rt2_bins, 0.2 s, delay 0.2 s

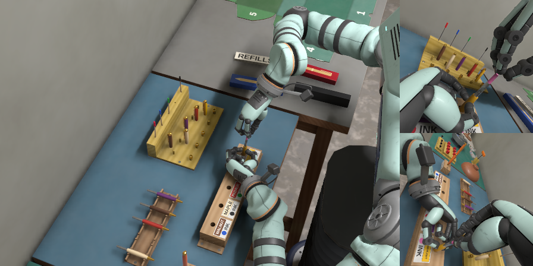R 401 -28 990, 6 4 -100, 61 79 6, 1, tips 13 32 105, 18 45 105, 4 46 106. L 407 -32 914, -8 -97 -22, -99 6 9, 0, tips 14 -30 90, 15 -48 92, 6 -37 54. Base. Camera 319 777 1999, 15 -60 -78, -97 -24 0

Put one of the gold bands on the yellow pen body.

0 128 128 128 128 128 128 255 128 128 128 128 128 128 128 128 128 128 128 128 128 128 128 255 128 128 128 128 128 128 128 128 128 128 128 128
